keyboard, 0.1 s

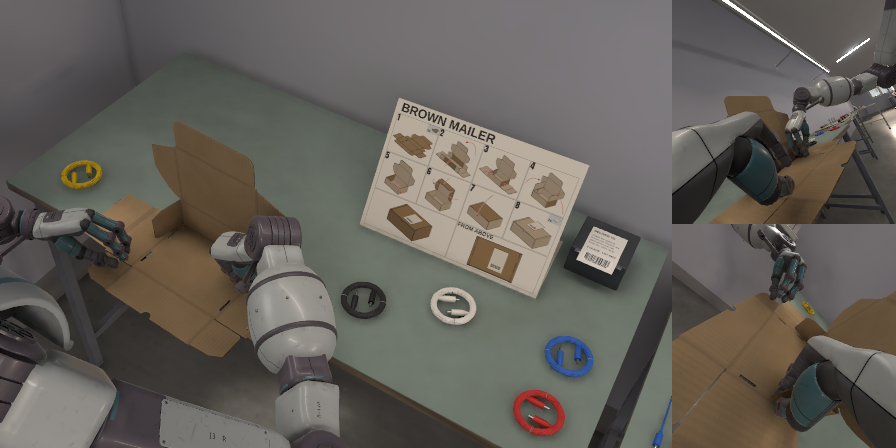R -153 1229 1020, 13 98 16, -79 0 61, 0, tips 22 41 152, 29 58 153, 7 59 152. L -416 1199 1047, 74 66 -14, -68 73 -10, 15, tips 21 -40 153, 30 -76 155, 6 -76 154. Base. Camera 2053, 3 72 69, 100 -3 0

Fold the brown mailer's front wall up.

L> f4 s21 i1 q1 l4
